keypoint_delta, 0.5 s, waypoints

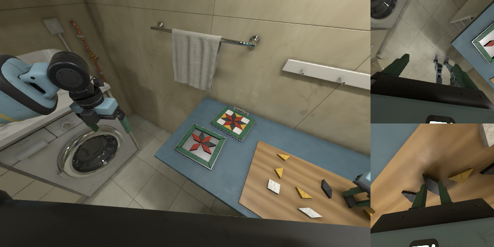R 638 538 97, 1 100 0, 49 0 -87, 29. L -264 343 279, 0 100 0, 100 0 -6, 110. Base. Camera 1353, 0 75 66, 100 0 0

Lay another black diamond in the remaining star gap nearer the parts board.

R441468523500501494498501506 L500500500 B500500500
